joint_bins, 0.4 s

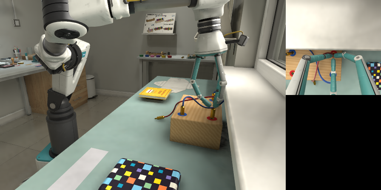R joints -30 129 53 65 -71 87 -40, 735 -420 135, 15 -4 -99, -67 -73 -8, 7, tips 0 -9 200, 7 4 199, -10 6 200. Torso joints 110. Base. Camera 581 -968 340, -10 94 -32, 99 10 0

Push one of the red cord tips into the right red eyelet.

128 128 128 128 128 128 128 0 128 130 127 127 128 128 128 128 128 128 128 128 128
